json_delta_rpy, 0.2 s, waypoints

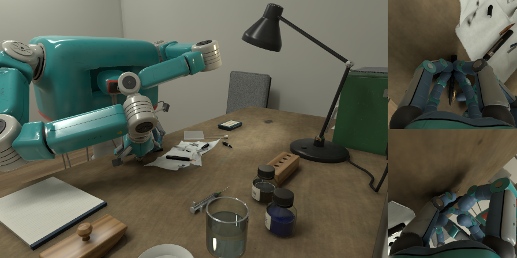R 349 -95 11, -58 33 -75, -65 37 66, 6, tips 0 -1 124, 19 0 91, 0 19 91, -19 0 91. L 350 -24 17, 40 10 -91, 79 47 40, 8, tips 0 10 121, 7 0 120, 0 -12 122, -13 0 122. Camera 930 -500 315, -63 72 -31, 75 66 -1

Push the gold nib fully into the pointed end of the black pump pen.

{"right": {"position": {"x": -0.9, "y": 0.9, "z": 0.7}, "rotation": {"roll": 0.0, "pitch": -0.1, "yaw": 0.0}, "grip": 0.06, "thumb": {"thumb_x": 0.0, "thumb_y": -0.3, "thumb_z": 0.2}, "index": {"index_x": 0.0, "index_y": 0.0, "index_z": -0.1}, "ring": {"ring_x": 0.4, "ring_y": 0.0, "ring_z": 1.6}}, "left": {"position": {"x": 0.1, "y": 0.0, "z": 0.2}, "grip": 0.00, "thumb": {"thumb_x": 0.0, "thumb_y": -0.5, "thumb_z": -0.2}, "index": {"index_x": -1.3, "index_y": 0.0, "index_z": -0.7}, "middle": {"middle_x": 0.0, "middle_y": 6.0, "middle_z": -2.9}, "ring": {"ring_x": 6.0, "ring_y": 0.0, "ring_z": -2.4}}}
